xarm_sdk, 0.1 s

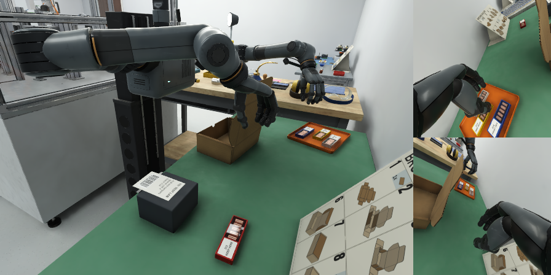R 523 -238 1054, 9 11 -99, 59 80 14, 28, tips 17 24 124, 26 69 125, 6 69 125, -15 69 121. L 609 276 996, 4 -9 -100, -64 76 -9, 37, tips 17 -20 123, 26 -73 125, 6 -74 125, -15 -74 121. Base. Camera 674 -783 1275, -42 79 -44, 88 48 3
right.set_servo_cartesian([522.9, -238.1, 1053.8, 172.1, 0.5, 143.4])
right.set_gripper_position(252)
right.move_thumb(16.9, 24.1, 123.5)
right.move_index(25.5, 69.2, 124.7)
right.move_middle(5.6, 69.0, 124.8)
right.move_ring(-14.6, 69.4, 120.8)
left.set_servo_cartesian([608.7, 275.7, 996.2, -174.9, -1.5, -140.1])
left.set_gripper_position(330)
left.move_thumb(16.9, -20.0, 123.3)
left.move_index(25.9, -73.4, 124.5)
left.move_middle(5.6, -74.1, 124.5)
left.move_ring(-15.0, -73.7, 121.3)
base.move(0.0, 0.0, 0.0)

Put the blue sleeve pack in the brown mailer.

right.set_servo_cartesian([523.1, -238.2, 1053.5, 172.1, 0.5, 143.4])
right.set_gripper_position(253)
right.move_thumb(17.0, 23.9, 123.5)
right.move_index(25.1, 68.9, 124.7)
right.move_middle(5.6, 69.1, 124.7)
right.move_ring(-14.2, 69.2, 120.7)
left.set_servo_cartesian([624.1, 287.2, 951.0, -177.1, -1.4, -127.1])
left.set_gripper_position(383)
left.move_thumb(16.9, -17.0, 123.3)
left.move_index(25.9, -76.4, 124.5)
left.move_middle(5.6, -76.0, 124.5)
left.move_ring(-15.0, -76.7, 121.3)
